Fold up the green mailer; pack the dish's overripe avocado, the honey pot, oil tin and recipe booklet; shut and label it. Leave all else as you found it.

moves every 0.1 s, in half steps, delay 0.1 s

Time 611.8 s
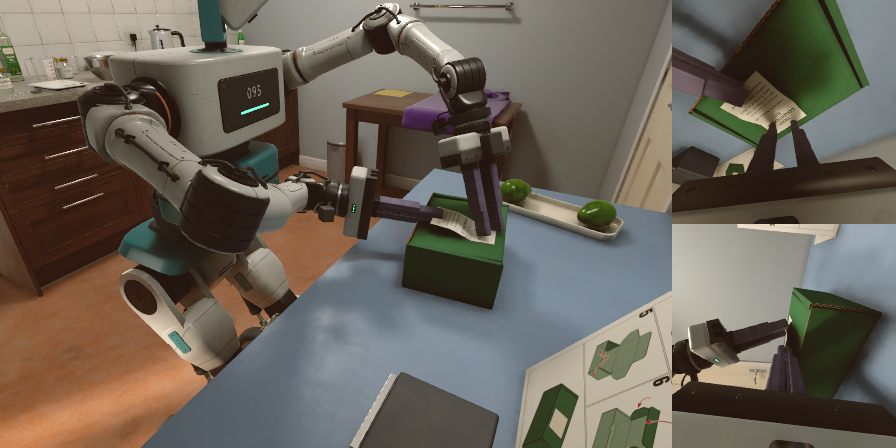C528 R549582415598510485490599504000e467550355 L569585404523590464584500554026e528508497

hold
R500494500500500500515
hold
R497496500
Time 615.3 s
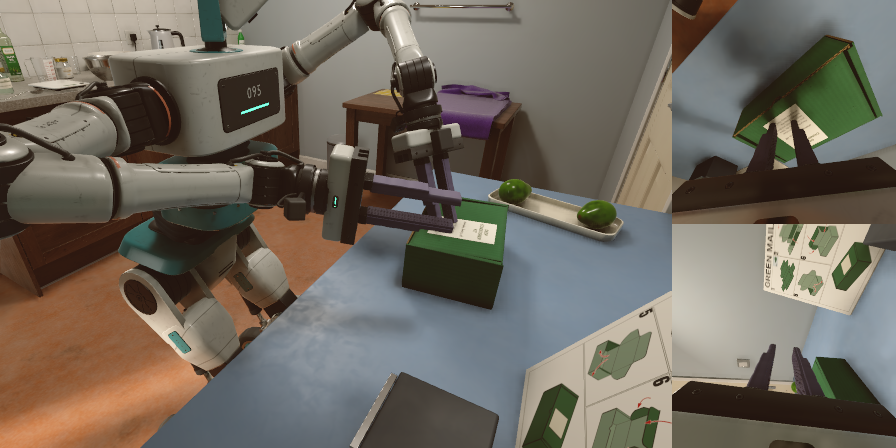C528 R540559372598510486490599504031e421533332 L550585412523590463584500554026e524496505

L493448510500500503510
L490404515
L487382518500500500504
L490396515
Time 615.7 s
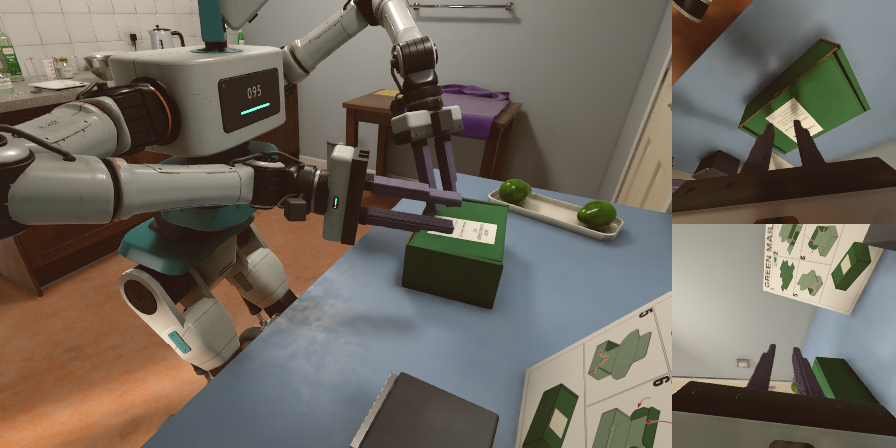C528 R540559372598510486490599504031e421533332 L549575414522590464584501554036e522492509

L493428510
L497464505
hold
hold
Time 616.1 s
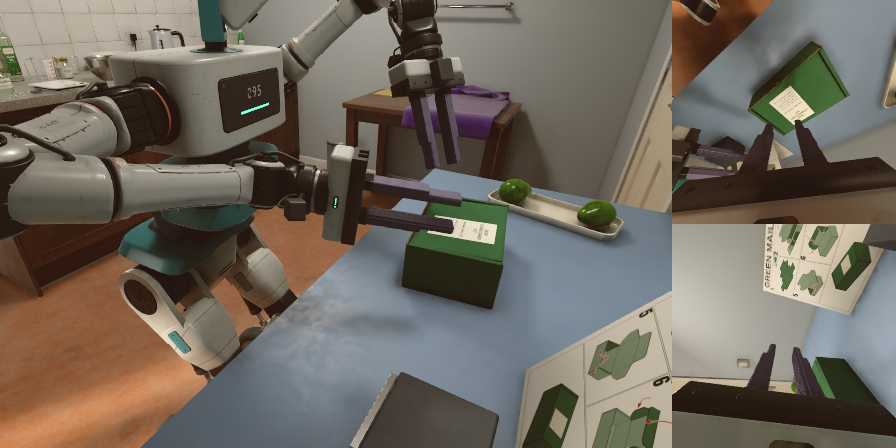C528 R540559372598510486490599504031e421533332 L547558416523590464584501554040e519487514

L500502500
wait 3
R499500502 L500502500
hold
hold
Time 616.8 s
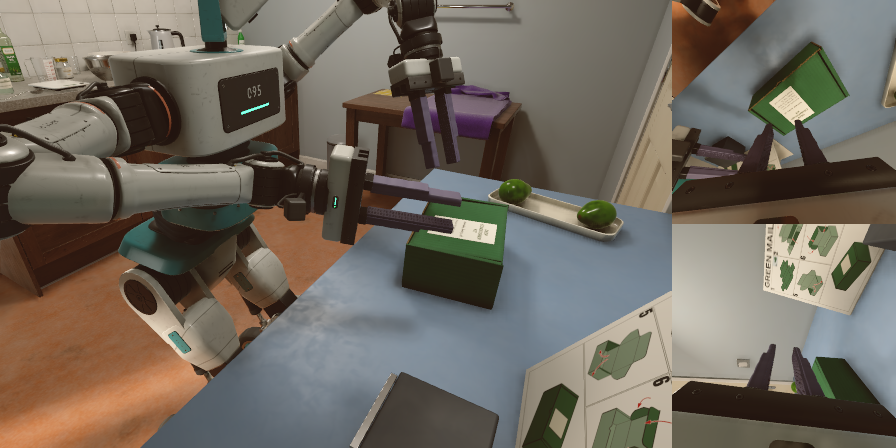C528 R540559372598510486490599504031e421533332 L547558416522591464584501554040e519487514

hold
hold
hold
hold
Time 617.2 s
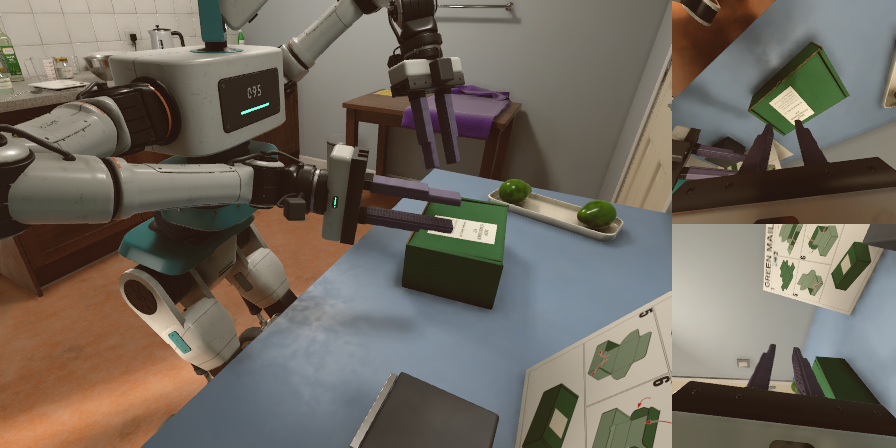C528 R540559372598510486490599504031e421533332 L547558416522591464584501554040e519487514

hold
hold
hold
hold
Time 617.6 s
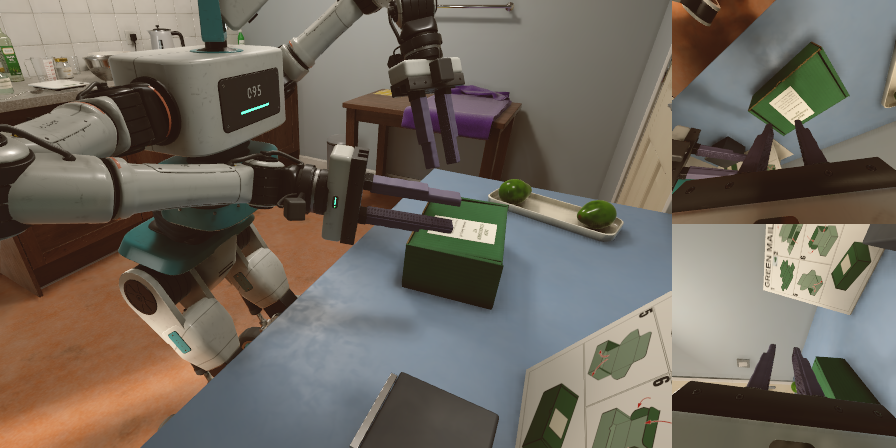C528 R540559372598510486490599504031e421533332 L547558416522591464584501554040e519487514

done
